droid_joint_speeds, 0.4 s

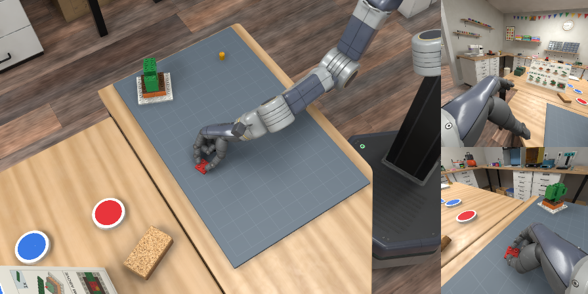R joints 16 28 -14 80 -31 -72 102, 620 -372 25, 62 0 -79, 0 -100 0, 7, tips 16 31 123, 16 61 125, 6 44 71, -10 40 62, -21 39 56. L joints -74 65 69 144 -24 -91 -8, 427 105 286, 51 -57 -64, -85 -42 -30, 96, tips 15 12 123, 21 -106 124, 4 -106 125, -13 -107 122, -28 -104 102. Torso joints 587. Base. Camera 1055 90 1125, -39 -35 -85, -63 78 -4

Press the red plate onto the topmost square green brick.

[0.01, 0.02, 0.01, 0.07, 0.03, -0.06, -0.07, 1.00, -0.001, 0.015, -0.003, 0.002, -0.013, -0.003, 0.000, 0.000, -0.010, 0.000, 0.002, -0.007, 0.001, 0.001, -0.006, 0.00, 0.00, 0.00, 0.00, 0.00, 0.00, 0.00, 0.00, 0.000, 0.000, 0.000, 0.000, 0.000, 0.000, 0.000, 0.000, 0.000, 0.000, 0.000, 0.000, 0.000, 0.000, 0.000, 0.000, 0.000, 0.000, 0.000]
